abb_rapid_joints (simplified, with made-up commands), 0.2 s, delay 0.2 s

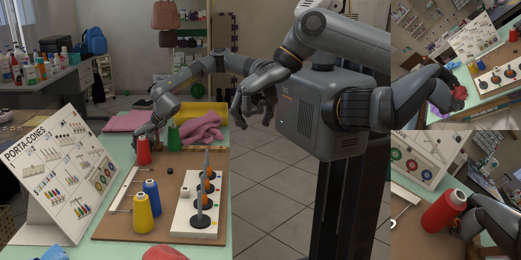R joints 49 91 -58 107 -125 61 -107, 551 -368 32, 1 -1 -100, 86 -52 2, 17, tips 17 29 123, 25 61 124, 6 64 124, -13 41 58. L joints 100 117 -64 127 -68 75 -156, 390 218 341, 0 0 -100, -97 24 0, 34, tips 17 -21 124, 26 -72 124, 6 -73 125, -13 -40 66. Torso joints 560. Camera 749 888 623, -29 -88 -37, -95 32 -3
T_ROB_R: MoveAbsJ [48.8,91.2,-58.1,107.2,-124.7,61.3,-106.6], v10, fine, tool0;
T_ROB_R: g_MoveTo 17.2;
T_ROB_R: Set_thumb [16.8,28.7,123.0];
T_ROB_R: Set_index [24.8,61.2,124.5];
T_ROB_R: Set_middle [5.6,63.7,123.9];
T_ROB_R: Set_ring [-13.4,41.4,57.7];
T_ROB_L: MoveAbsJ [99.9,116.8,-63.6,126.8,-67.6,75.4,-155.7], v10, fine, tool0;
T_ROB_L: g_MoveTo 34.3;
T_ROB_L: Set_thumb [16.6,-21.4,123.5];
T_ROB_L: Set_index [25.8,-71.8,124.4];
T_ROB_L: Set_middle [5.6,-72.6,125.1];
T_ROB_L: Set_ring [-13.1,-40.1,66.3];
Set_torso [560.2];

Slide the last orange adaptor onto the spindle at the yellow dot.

T_ROB_R: MoveAbsJ [51.7,94.5,-55.3,108.5,-119.0,64.5,-110.4], v200, fine, tool0;
T_ROB_R: g_MoveTo 2.2;
T_ROB_R: Set_thumb [18.6,45.4,118.3];
T_ROB_R: Set_index [23.8,52.5,121.8];
T_ROB_R: Set_middle [5.6,56.0,121.1];
T_ROB_R: Set_ring [-13.3,41.6,57.2];
T_ROB_L: MoveAbsJ [99.9,117.0,-63.6,126.8,-67.5,75.4,-155.7], v10, fine, tool0;
T_ROB_L: Set_thumb [16.7,-21.3,123.5];
T_ROB_L: Set_index [26.2,-71.8,124.4];
T_ROB_L: Set_middle [5.6,-72.7,125.1];
T_ROB_L: Set_ring [-13.3,-40.5,66.0];
